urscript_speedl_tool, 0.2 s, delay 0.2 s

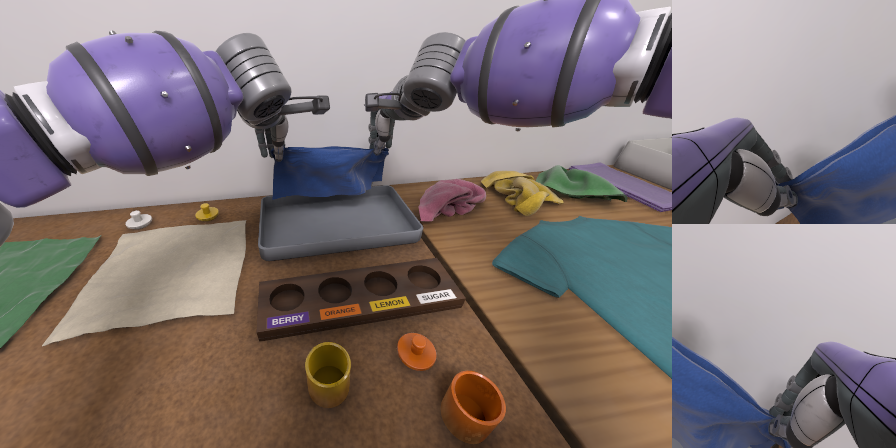R 85 195 558, -6 94 33, -18 -34 92, 0, tips 16 35 124, 22 48 125, 7 46 124, -12 47 121. L -114 195 518, -7 94 33, 18 34 -92, 0, tips 15 -41 125, 21 -53 126, 3 -49 125, -12 -47 122. Base. Head -12 35. Camera 365, 0 58 81, 100 0 0

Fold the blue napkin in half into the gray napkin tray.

speedl(in_tool([0.000, 0.005, 0.001, 0.00, 0.00, 0.00]), a=5) # right
rq_move(255) # right
set_thumb([0.000, 0.000, 0.000]) # right
set_index([0.000, 0.000, 0.000]) # right
set_middle([0.000, 0.000, 0.000]) # right
set_ring([0.000, 0.000, 0.000]) # right
speedl(in_tool([0.000, 0.000, 0.000, 0.00, 0.00, 0.00]), a=5) # left
rq_move(255) # left
set_thumb([0.000, 0.000, 0.000]) # left
set_index([0.000, 0.000, 0.000]) # left
set_middle([0.000, 0.000, 0.000]) # left
set_ring([0.000, 0.000, 0.000]) # left
set_base([0.000, 0.000, 0.00])
set_head([0.00, 0.00])
